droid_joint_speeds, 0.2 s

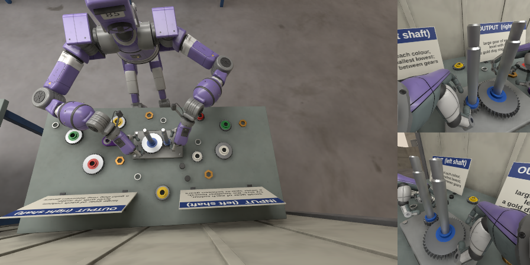R joints 106 41 -69 105 -113 57 -122, 577 -17 59, -12 47 -87, 97 25 0, 29, tips 16 17 107, 16 77 108, 6 43 74, -10 40 66. L joints 103 56 -65 105 77 -54 46, 581 125 55, -9 -48 -87, -98 18 0, 22, tips 19 -20 107, 19 -71 109, 6 -44 63, -10 -43 56. Torso joints 277. Base. Camera 874 152 944, -33 12 -93, 19 98 6

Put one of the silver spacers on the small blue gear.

[0.00, 0.00, 0.00, 0.00, 0.00, 0.00, 0.00, 0.71, 0.000, 0.000, 0.000, 0.000, 0.000, 0.000, 0.000, 0.000, 0.000, 0.000, 0.000, 0.000, -0.02, 0.15, 0.11, -0.17, 0.31, -0.02, -0.39, 0.70, -0.005, 0.009, 0.000, -0.005, -0.015, -0.002, 0.000, 0.009, 0.028, 0.000, 0.002, 0.018, 0.000, 0.000, 0.000, 0.00]
